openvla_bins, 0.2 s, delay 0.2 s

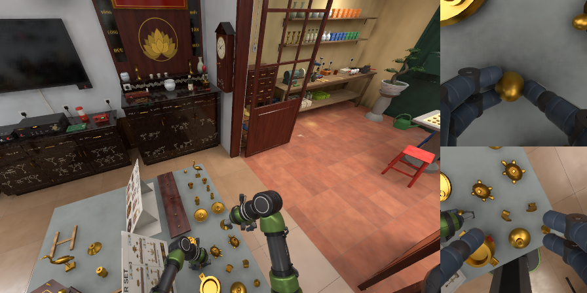R 79 330 707, 0 67 74, 100 -1 1, 53, tips 0 -36 145, 12 35 146, -12 34 146. L -101 610 878, 1 79 62, 100 -4 4, 17, tips 0 16 145, 12 -19 146, -12 -17 147. Base. Head -6 38. Camera 1841, 0 -79 -61

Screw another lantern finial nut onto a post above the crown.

128 128 128 128 128 128 108 128 128 128 128 128 128 128 128 128 128 110 114 128 128 128 4 128 128 128 128 128 128 128 128 128 128 128 128 128 128
